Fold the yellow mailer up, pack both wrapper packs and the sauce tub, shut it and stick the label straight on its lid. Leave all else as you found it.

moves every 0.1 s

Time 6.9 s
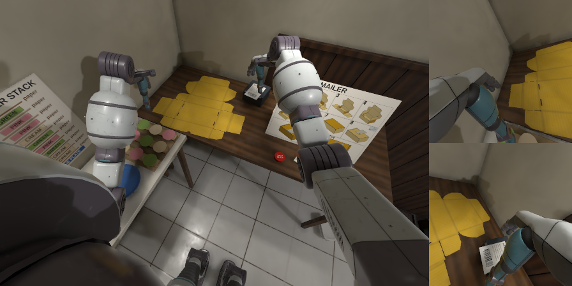C557 R550643433499600498481501598119t521488652i530628654m506629654e574610299 L422639402500600501520501402119t521512652i530372654m506371654e410647283

R471501480494519500500t500508501i500491501m500491500e493511494 L504502508506516500500t500492501i500508501m500509500
R471500480494520499500t500510501i500491500m500489500e497506496 L504503508507517500500t500490501i500509500m500511500
R473502480494519499500t500511500i500491500m500489500e501502498 L505505509507516500500t500489500i500510500m500511500
R473504479493519500500t500511500i500490500m500489500e497501500 L506508509506516500500t500489500i500510500m500511500
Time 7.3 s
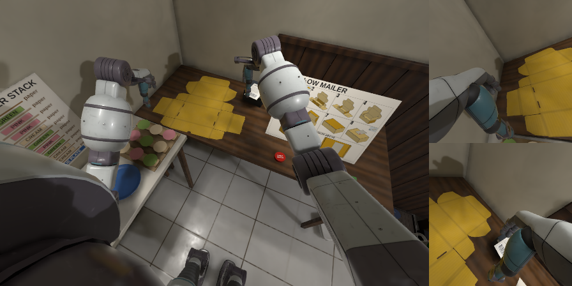C557 R539643424498600491508509599094t522501653i530616655m506616654e572614297 L425641406500600509498509400094t522499653i530385655m506385654e405646280

R474505478493519500500t500511500i500490500m500489500e499499501 L506511511506516499500t500489500i500510500m500511500
R472508477494518500500t500510500i500489500m500489500e494502500 L505516512506516499500t500490500i500510500m500511500
R477520477495514500500t500511500i500489500m500489500e492510494 L505531514505512499500t500489500i500511500m500511500
R483533478496508500500t500510500i500489500m500489500 L505543515504508499500t500490500i500511500m500511500
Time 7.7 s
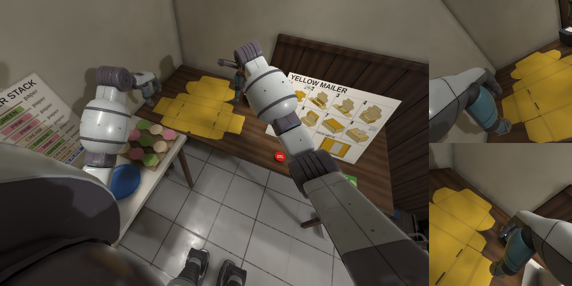C557 R529649415495599485530516594067t522514653i530601655m506602655e571616296 L427649412503599515479516404068t522486653i530398655m506398654e402646278

R491547485498504500500t500510500i500489500m500489500 L505553512t500490500i500511500m500511500
R496550492t500509500i500489500m500489500 L504552508t500491500i500511500m500511500
R499535497t500509500i500495500m500495500 L503535504t500491500i500505500m500505500
R500514499t500498500i500499500m500499500 L501514501t500498500i500505500m500504500
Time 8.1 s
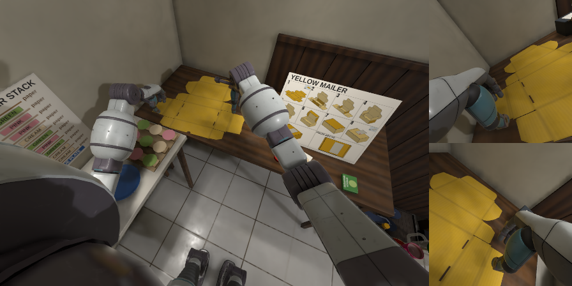C557 R527665411494598484532517593046t522524653i530591655m506591655e568623290 L428666414504599516477517404046t522475653i530409655m506409654e404648273

Rt500507499i500493499m500496499 Lt500497500m500502500
Rt499500500i500497500m500498500 Lt500499500m500501500
Rt500504500m500498500 Lt500490498i500507498m500504499
Rt501509499i500495499m500497500 Lt500498500i500500499m500501500
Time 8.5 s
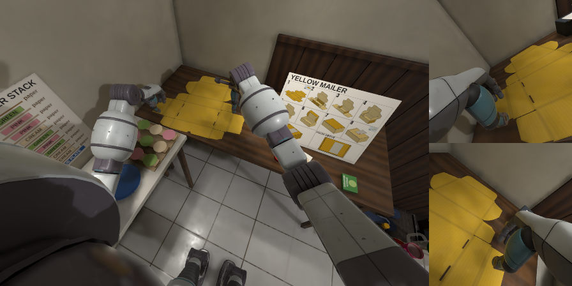C557 R527665411494599484531517593041t521526653i530587655m506589654e568623290 L428666414504598517477517404036t522470653i530415654m506413654e404648273

Rt500501500i500501500m500499500 Li500499500
R500499501t500499500
Rt499497500 Lt500501500m500499500
Rt500499500m500501500 L500500500
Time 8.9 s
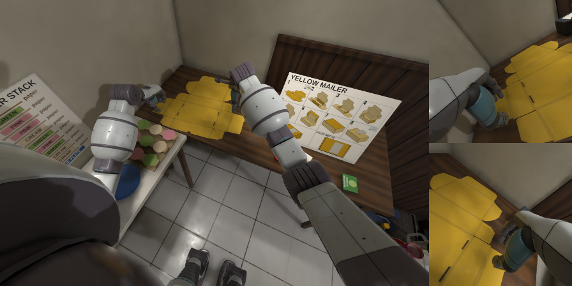C557 R527665412494599484531517593040t521528653i530588655m506588654e568623291 L428666414504598517477517404040t521472653i530412654m506412654e404648273

hold
hold
R499516499 L500517501
R499530497 L500532502
R499533496 L500534502
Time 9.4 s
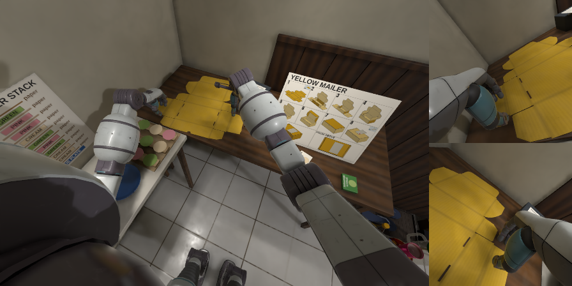C557 R527673411494598483531518593040t521528653i530588655m506588654e567624289 L428674415504599516477517404040t521472653i530412654m506412654e405649272

R499518499 L501519503
R498506496 L502506505
R497504490 L503503507500501500500e506500507
R497501484500504500500e505508490 L502502510500504500500e500497511
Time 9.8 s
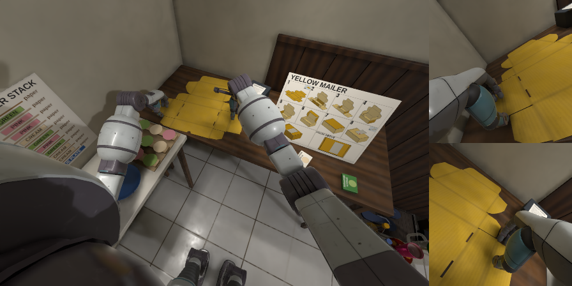C557 R526675409494599484532517593040t521528653i530588655m506588654e566627287 L429677417504599516476517404040t521473653i530412654m506412654e407649273

R497499481500507500500 L501502512500507500500
R497501479499510500500 L500502512501509500500
R495502478499510500500 L500502511500510500500
R494500478500510500500 L501502511500511500500
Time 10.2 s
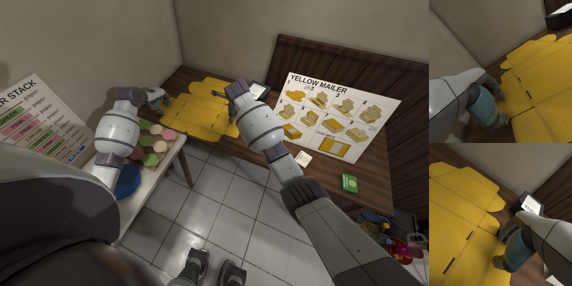C557 R524675400492599485544517588040t521528653i530589655m506588654e567632282 L429677422506599515464516408041t522473653i530412654m506412654e403646279

R494501479500510499500 L503502512501510500500t499499500
R494501480499510499500 L503502511501510500500
R494500481499509500500 L504502510500509499500
R494501483499507500500 L502502510500508499500t499498500
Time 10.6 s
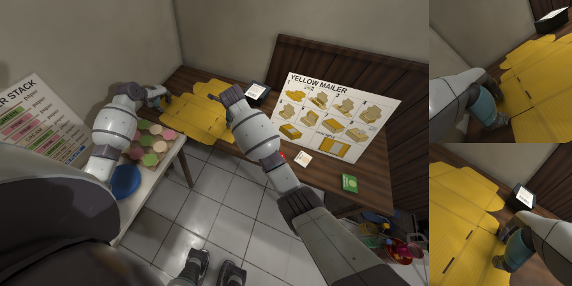C557 R522675392490599487555517582040t521528653i530589655m506588654e565637276 L431677426508599514453516414041t522473653i530412654m506412654e399642285

R495501486499506500500 L503502508501507499500
R495501488499506500500 L503502507501506500500
R496500489499506500500 L503502506501505500500
R497500493i500498500m500501501
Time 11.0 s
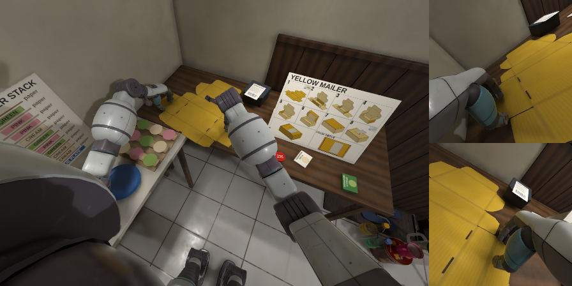C557 R520675387489599487562517577040t521528653i530589655m506588654e563639272 L432677428509599514446517418040t521472653i530412654m506412654e398639290

L501502502500502499500
hold
R500501501
Rm500501500
hold
R500498500i500499499 L501499500t499501500i500498500m500498500
